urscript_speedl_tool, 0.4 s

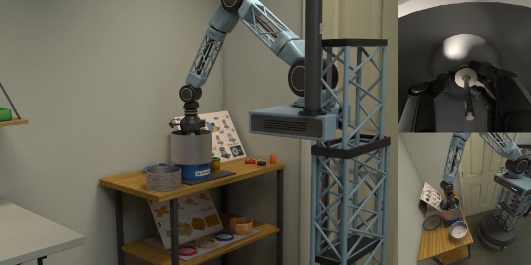R -43 450 2316, -1 100 4, -9 -4 100, 44, tips 0 -31 175, 30 17 176, 0 36 178, -30 17 176. Camera 569, 0 15 99, 100 2 0

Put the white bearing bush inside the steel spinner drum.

speedl(in_tool([0.000, -0.002, -0.001, 0.00, 0.00, 0.00]), a=5)
rq_move(152)
set_thumb([0.000, -0.071, 0.027])
set_index([0.000, 0.055, 0.004])
set_middle([0.000, 0.102, 0.011])
set_ring([0.000, 0.050, 0.001])
